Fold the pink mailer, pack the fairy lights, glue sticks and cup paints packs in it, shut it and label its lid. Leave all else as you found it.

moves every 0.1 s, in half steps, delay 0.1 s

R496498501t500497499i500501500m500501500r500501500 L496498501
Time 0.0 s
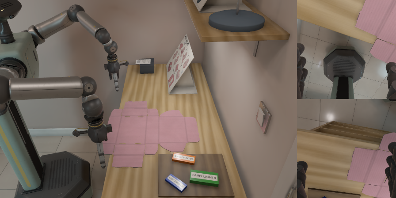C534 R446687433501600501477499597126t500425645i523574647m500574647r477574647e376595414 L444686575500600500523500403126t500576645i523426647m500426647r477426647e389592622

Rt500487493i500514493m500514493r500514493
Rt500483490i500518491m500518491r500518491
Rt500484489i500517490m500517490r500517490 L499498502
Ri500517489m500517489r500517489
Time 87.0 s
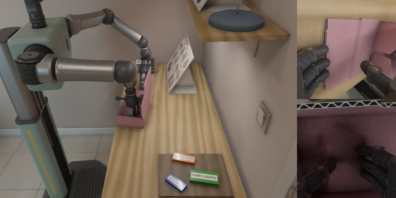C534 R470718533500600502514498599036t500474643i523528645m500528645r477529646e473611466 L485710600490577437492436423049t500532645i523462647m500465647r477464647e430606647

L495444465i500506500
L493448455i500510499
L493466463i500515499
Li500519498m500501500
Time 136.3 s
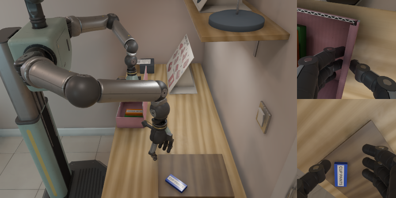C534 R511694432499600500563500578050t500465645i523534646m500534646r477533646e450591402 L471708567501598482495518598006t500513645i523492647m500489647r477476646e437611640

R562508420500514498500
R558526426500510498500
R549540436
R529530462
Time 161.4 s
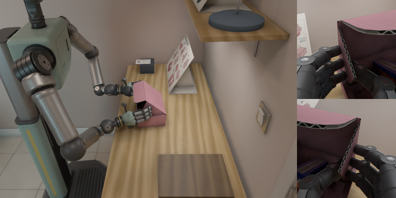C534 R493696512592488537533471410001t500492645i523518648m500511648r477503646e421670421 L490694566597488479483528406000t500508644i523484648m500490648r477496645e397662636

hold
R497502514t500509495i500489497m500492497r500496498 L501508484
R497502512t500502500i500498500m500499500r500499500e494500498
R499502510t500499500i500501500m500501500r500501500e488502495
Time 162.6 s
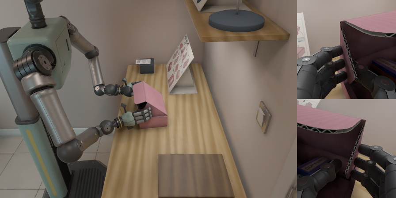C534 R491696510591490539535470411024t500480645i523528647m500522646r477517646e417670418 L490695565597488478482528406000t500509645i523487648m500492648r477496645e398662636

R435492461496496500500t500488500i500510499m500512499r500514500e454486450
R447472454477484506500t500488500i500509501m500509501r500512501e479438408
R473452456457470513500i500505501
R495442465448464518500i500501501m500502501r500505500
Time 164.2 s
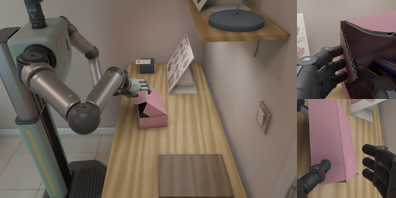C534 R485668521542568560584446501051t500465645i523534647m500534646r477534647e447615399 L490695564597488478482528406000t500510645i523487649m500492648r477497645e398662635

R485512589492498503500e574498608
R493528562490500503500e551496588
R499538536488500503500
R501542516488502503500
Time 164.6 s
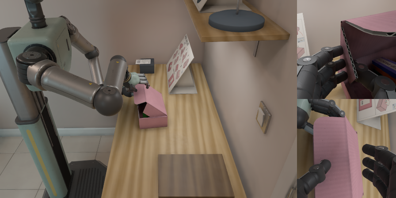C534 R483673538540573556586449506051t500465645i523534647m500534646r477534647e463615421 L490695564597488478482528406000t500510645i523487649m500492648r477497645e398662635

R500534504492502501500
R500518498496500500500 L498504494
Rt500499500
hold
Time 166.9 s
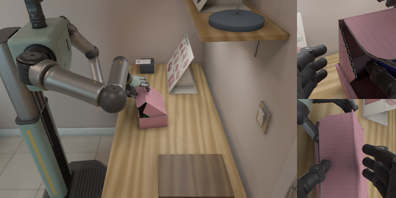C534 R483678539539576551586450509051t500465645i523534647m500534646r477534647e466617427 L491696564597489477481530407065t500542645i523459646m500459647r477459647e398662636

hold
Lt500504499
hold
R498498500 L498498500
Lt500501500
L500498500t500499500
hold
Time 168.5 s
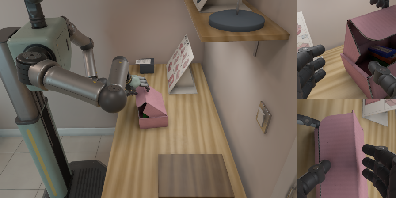C534 R483678539539576551586450509051t500465644i523534647m500534646r477534647e466617427 L476693575594506465466540415070t500545645i523457646m500457647r477457646e387638656

Rt500499501 L521488546543536537500
L537490535543532537500
L546492528541530535500
L552494526540532533500
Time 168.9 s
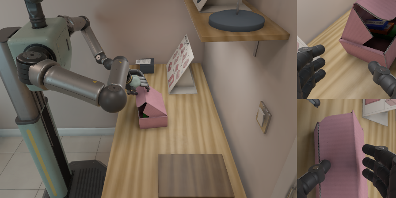C534 R483678539539576551586450509051t500465645i523534647m500534646r477534647e466617427 L480692583579539452438549438070t500545645i523457646m500457647r477457646e384618663

L554496524542534533500
L559500516544540529500
L570502507548552524500
L575508490549564512500e646512451
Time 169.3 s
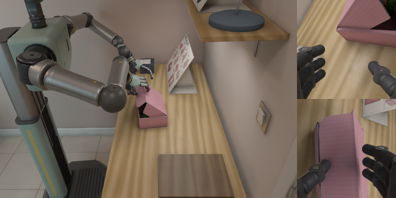C534 R483678539539576551586450509051t500465645i523534647m500534646r477534647e466617428 L494693588550572453414546479070t500545645i523457646m500457647r477457646e402616660

L576512474544574499500
L579516462541584491500
L575520458539586487500
Rt500501500 L578520452537586485500
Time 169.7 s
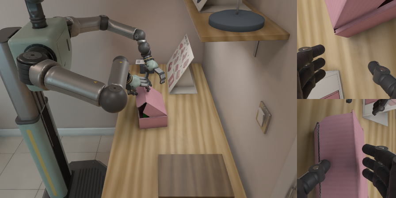C534 R483678539539576551586450509052t500464645i523534647m500534646r477534647e466617428 L509695584528586457418545535070t500545645i523457646m500457647r477457646e424617649

L576522446535586487500e626470373
L559526432527568492500
L536528417516542501500
L513534405507524511500
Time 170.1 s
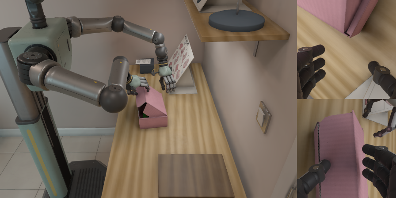C534 R483678539539576551586450509051t500464645i523534647m500534646r477534647e466617428 L525701572512593466459536584070t500545645i523457646m500457647r477457646e450612624

L499534406503512514500
L483528431499506518500
R498500500 L472516468499504518500e517504433
R506510496 L475508492499504512500
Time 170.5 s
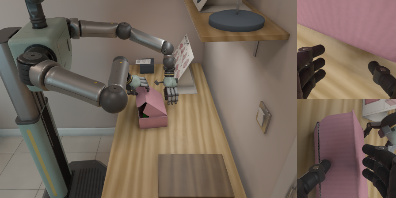C534 R483678539539576551586450508051t500465645i523534647m500534646r477534647e466617428 L526708553498595468467529590070t500545645i523457646m500457647r477457646e460615600

R519526491500498500500
R525536492 L494500502500500502500
R525536494500498500500
R518540497500498502500
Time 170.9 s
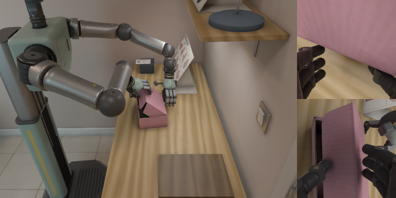C534 R487683538539576552586450509051t500465645i523534647m500534646r477534647e464620425 L523709553492594468467528590070t500545645i523457646m500457647r477457646e461615596

R510542501501496508500
R498544500501494516500r500499500e496514500
R488542499500494524500t500501499e500510506
R488530499500496520500t500501499r500499500e502504506
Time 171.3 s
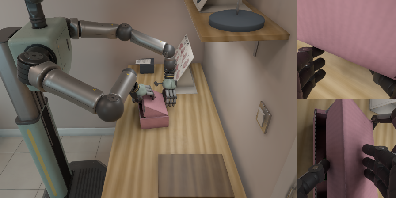C534 R489692537532579553589456512053t500463645i523534647m500534646r477537646e462624424 L523709552492594468466528590070t500545645i523457646m500457647r477457646e461615596

R492516501t500507499i500498500m500498500r500496500e502502506
Rt500509499i500497500m500497500e502502506
hold
Lt500499501
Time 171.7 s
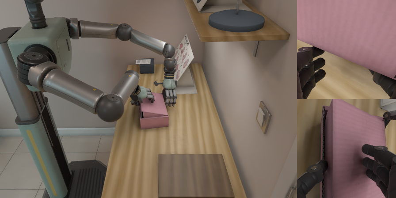C534 R487695537525581553592463514053t500461645i523532647m500533646r477540646e462624424 L523709552492594468466528590070t500545645i523457646m500457647r477457646e461615596

hold
L496498500i500499501
L492496499
hold
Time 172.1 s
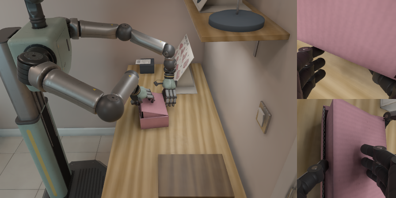C534 R487695537525581553592463514051t500462645i523531647m500531646r477541646e462624424 L523709552492594468466528590070t500545645i523457647m500457647r477457646e461615596

hold
R504498500500498506500 Lt500499500m500501500r500501500
R508496501499498510500t500504499i500503500m500503500r500496500 Lt500496499i500504499m500505500r500505500
R506500500497498512500t500495500i500511500m500511500r500503501 Lt500493499i500507499m500508500r500508500
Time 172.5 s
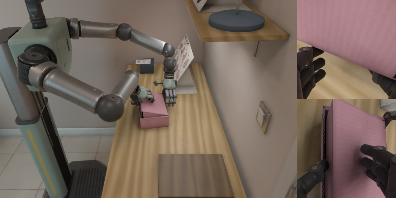C534 R488695537524581553592463514051t500462645i523531647m500531646r477540646e463624425 L523709552492594468467528590069t500544645i523457647m500457647r477457646e461614597

R500506500495498510500t500487500i500518500m500518500r500510501 Lt500490499i500511499m500511500r500511500
R494512500493500508500t500487500i500517500m500517500r500510501 Lt500488500i500512500m500512500r500512500
R490516499492500505500t500488500m500511500r500509500 Lt500488500i500512500m500512500r500512500
R486522501488500503500t500494500r500505500 Lt500488500i500512500m500511500r500511500
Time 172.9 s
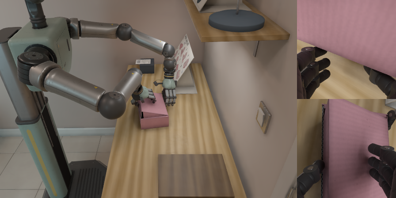C534 R488697537519584550594470516079t500451645i523547647m500548647r477551647e464623428 L523709552492594468466528590048t500534645i523464647m500469647r477469647e461614597

R486526501488502501500t500498500 Lt500495500i500513500m500505500r500505500
R486526501488502499500r500498501 Lt500495500m500504500r500504500
R486524499488502499500r500496501 L495496510500500500500t500496500i500507499
R488520499492502501500r500494501 L501474540496492494500t500499500i500504499m500501500r500501500
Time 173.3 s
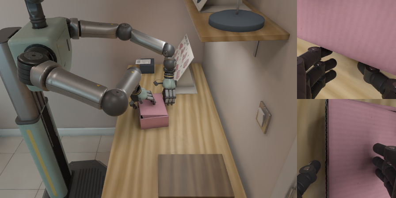C534 R486701537520588544594470518084t500448645i523550647m500550647r477557646e466623432 L523709552492594468466528590033t500527645i523471648m500476647r477476647e461614597

R488518499494500502500r500492501 L506452575493484487500t500494498i500505498m500504499r500503499
R488514499r500490501 L501444594491480485500t500489496i500507498m500507498r500507498
R488510501496500504500r500487501 L489450597489478485500t500486495i500508498m500508498r500508498
Rr500484501 L467468592489476485500t500502502i500501501m500498501r500498501e422498624
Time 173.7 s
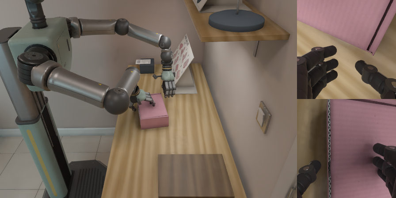C534 R484704537522589540593469519084t500448645i523550647m500550647r477560645e467624435 L524701566502593464459534585024t500522644i523477646m500480646r477480646e455612616

R492500497r500481502 L449482592491476485500
R491466487r500479502 L437490588491476485500t500508503
R494430475498494502500r500479502 L431494587491476485500i500499500
R508430473492470493500r500495500e507442484 L431494585491476485500t500502500
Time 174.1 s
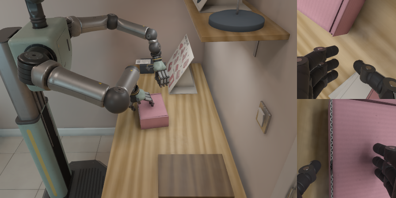C534 R483701536521590538594470519084t500448645i523550647m500550647r477549647e467623435 L515696586519589459449545574025t500521645i523478647m500479647r477479647e433612643

R520452473483446487500r500506500 L431494585491476485500
R528474474477430482500r500509500 L434498583491476487500
R532486476476420478500 L435498585491476487500
R532492474474416478500 L435496583491476487500
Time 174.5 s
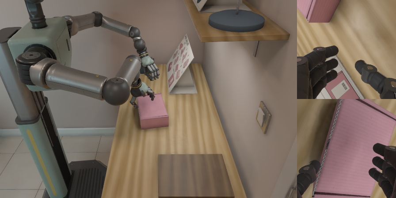C534 R487691531517592535577466554085t500447645i523550647m500550647r477547647e469611433 L500695605537584459442555560027t500523645i523478646m500478647r477478647e406612659

R532492474474416476500e509456519 L434496583491476485500
R530492476474416476500e508456523 L432496583491476485500
R530494476474416476500e508460525 L432496583491476485500
R532494476474414478500 L433498585491474485500
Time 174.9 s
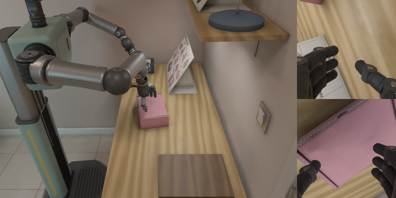C534 R495689526515595526523471593085t500448645i523550647m500550647r477550647e470602436 L487695624552576462439565545027t500523645i523478646m500478647r477478647e382605664

R532492476475414482500 L436496583491474485500
R532492476477414488500 L436494583491476485500
R532494474477412492500e504464526 L433496585491476485500e439474489
R532492476477412492500e504462532 L434496583491476485500
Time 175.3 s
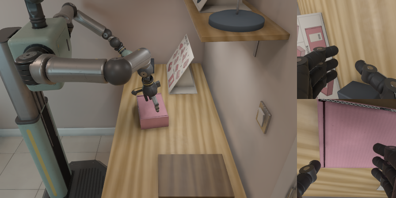C534 R502689521514597518458489590085t500448645i523550647m500550647r477550647e471595440 L472694643567567468439574529027t500523645i523478646m500478647r477478647e364597663

R532492476477412492500e503464536 L433496585491474485500
R532494476477412492500e501464536 L433498585491474485500
R530494476477414492500 L439498584491476485500
R532492476477412492500 L452508581491476481500
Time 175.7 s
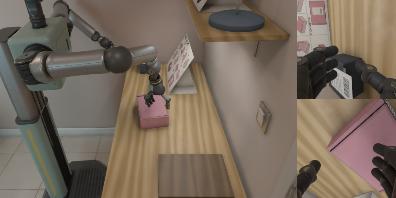C534 R510688515512599508407508537085t500448645i523550647m500550647r477550647e471585448 L457694665580556479444582510027t500523645i523478646m500478647r477478647e352593660

R530492478478420494500 L475518570494478477500
R517496485486448497500 L517534545496486474500e579556522
L549542516500496476500e621570523
L542528497499500484500
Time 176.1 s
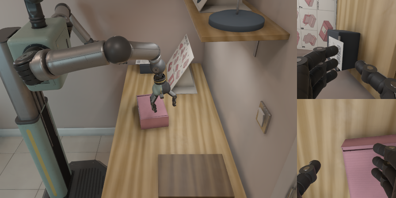C534 R515686512513599502401513490085t500448645i523550647m500550647r477550647e471581452 L454698678589543487456590500027t500523645i523478646m500478647r477478647e359600663

L517508491
hold
hold
hold
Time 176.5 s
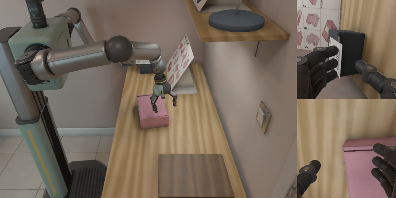C534 R515687511513599501401513489085t500448645i523550647m500550647r477550647e471581452 L459701678592537487463593500027t500523645i523478646m500478647r477478647e370606664

hold
L504500498
R496498498 L504498496
hold
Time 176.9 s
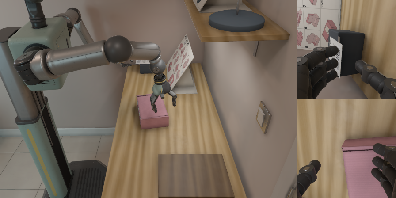C534 R515687512513599501401513489085t500448645i523550647m500550647r477550647e471581452 L459702678592537487463593500027t500523645i523478646m500478647r477478647e370606664

hold
hold
hold
L519500511
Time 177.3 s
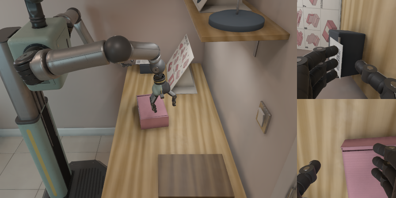C534 R515686511513599501401514489085t500448645i523550647m500550647r477550647e471581452 L460701677592537487463593500027t500523645i523478646m500478647r477478647e370606664

L539504521502502500500
L549504516
L544502505
L526498498500500500500
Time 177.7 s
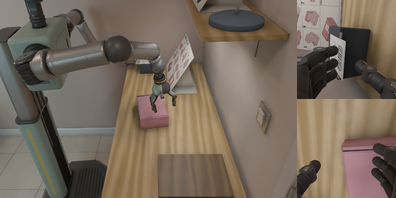C534 R515687511513599501401513489085t500448645i523550647m500550647r477550647e471581452 L467702681592537486463593501027t500523645i523478646m500478647r477478647e375609664

hold
hold
hold
hold
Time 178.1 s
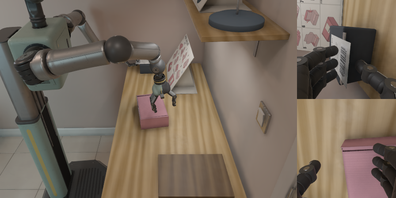C534 R515686511513599502401514489085t500448645i523550647m500550647r477550647e471581452 L470703681592537486462593501027t500523645i523478646m500478647r477478647e377610664

hold
L498496498
L496494498
hold
hold
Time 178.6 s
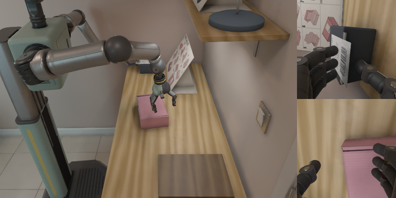C534 R515687511513599501401513489085t500448645i523550647m500550647r477550647e471581452 L470702681592537486462593501027t500523645i523478646m500478647r477478647e377610664

L498498498
hold
L502498498t500497500i500503500m500504500r500504500
L512496499t500495500i500505500m500505500r500505500
L514496497m500506500r500505500
L508498497t500495500i500505500m500506500r500505500
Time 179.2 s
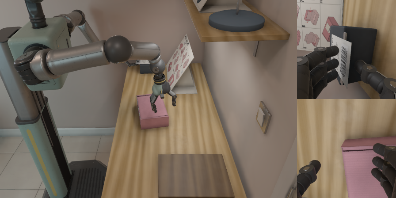C534 R515687511513599501401513489085t500448645i523550647m500550647r477550647e471581452 L471702681592537486463593501023t500522645i523480646m500481647r477480647e377610664

Lt500496500i500505500m500506500r500505500
L498496498t500496500i500505500m500506500r500505500
Lt500496500i500505500m500506500r500505500
Lt500496500i500505500m500506500r500505500
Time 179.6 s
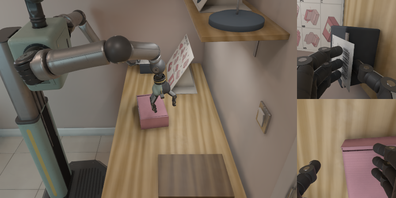C534 R515687511513599501401513489085t500448645i523550647m500550647r477550647e471581452 L473702681592537486462593501010t500516645i523486647m500488647r477487647e378610664

Lt500496500i500505500m500506500r500506500
Lt500496500i500505500m500503500r500506500
Lt500496500i500505500m500501499r500501499
Lt500496500i500505500m500500499r500500499
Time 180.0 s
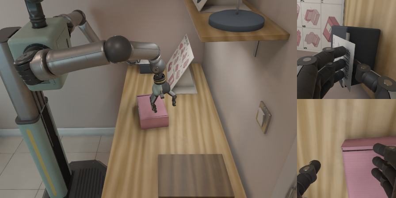C534 R515687511513599501401513489085t500448645i523550647m500550647r477550647e471581452 L473702681592537486463593501003t500513645i523491647m500492648r477491647e377610664

Lt500495500
Li500500499
Lt500498499i500503499m500502499r500502499
Lt500494497i500506498m500505498r500505499
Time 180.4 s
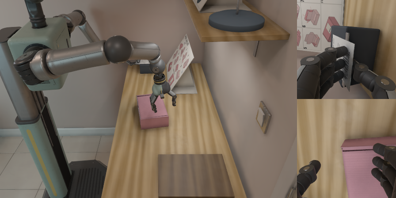C534 R515687511513599501401513489085t500448645i523550647m500550647r477550647e471581452 L472702681592537486463593501001t500510645i523493647m500491647r477490647e377610664

L498494498t500490495i500509497m500508497r500507498
L492484497t500488494m500508497r500507497
L482472499i500509496m500508497r500507497
L470462498
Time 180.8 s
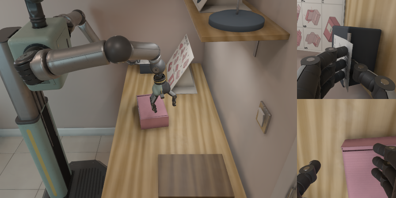C534 R515687511513599501401513489085t500448645i523550647m500550647r477550647e471581452 L473701681592537486463593501000t500508644i523494647m500493646r477492646e376609664

L464452497i500506497m500509497r500504499
L462444499i500502499m500510496e448462496
L460434499t500494497i500501500m500510496r500501500e446454494
L462426499e439452489
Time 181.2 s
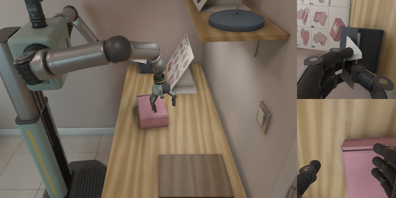C534 R515686511513599501401513489085t500448645i523550647m500550647r477550647e471581452 L465692681592537486463593501000t500504643i523501644m500492647r477497644e364601664

L462418499i500501500
L462414499
L468432498
L484464497
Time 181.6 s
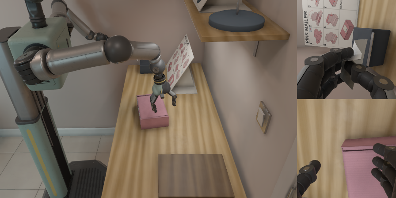C534 R515687511513599501401513489085t500448645i523550647m500550647r477550647e471581452 L457675681592537486462593501000t500505643i523502644m500492647r477498644e350589659

Lt500494498i500501500m500511495r500501500
hold
L500500500
Rt500505500i500497500m500497500r500498500 L507498483
